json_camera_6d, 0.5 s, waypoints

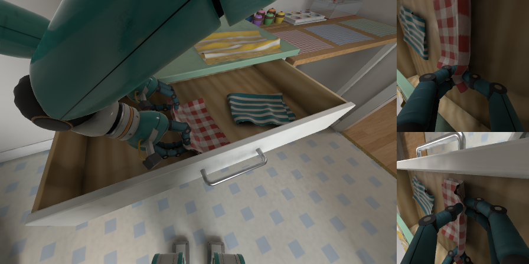R -37 30 346, 57 29 77, -70 66 27, 0, tips 0 -7 142, 12 9 145, -12 10 146. L -88 -87 439, 55 26 80, -77 54 35, 0, tips 0 6 142, 12 -9 146, -12 -8 145. Base. Head 0 54. Camera 1034, 0 -58 -81
{"right": {"position": [-0.037, 0.030, 0.346], "rotation": [0.426, 0.695, -0.578, -0.705, 0.656, 0.270], "gripper": 0.000, "thumb": [0.000, -0.007, 0.142], "index": [0.012, 0.009, 0.145], "middle": [-0.012, 0.010, 0.146]}, "left": {"position": [-0.088, -0.087, 0.439], "rotation": [0.336, 0.802, -0.494, -0.766, 0.538, 0.352], "gripper": 0.000, "thumb": [0.000, 0.006, 0.142], "index": [0.012, -0.009, 0.146], "middle": [-0.012, -0.008, 0.145]}, "base": [0.000, 0.000, 0.000], "head": [0.001, 0.949]}

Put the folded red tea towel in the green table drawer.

{"right": {"position": [-0.046, 0.040, 0.352], "rotation": [0.445, 0.677, -0.586, -0.674, 0.684, 0.279], "gripper": 0.000, "thumb": [0.000, 0.008, 0.134], "index": [0.012, -0.003, 0.140], "middle": [-0.012, -0.005, 0.139]}, "left": {"position": [-0.096, -0.078, 0.446], "rotation": [0.338, 0.802, -0.493, -0.751, 0.545, 0.372], "gripper": 0.000, "thumb": [0.000, -0.007, 0.135], "index": [0.012, 0.005, 0.139], "middle": [-0.012, 0.006, 0.139]}, "base": [0.000, 0.000, 0.000], "head": [0.002, 0.949]}
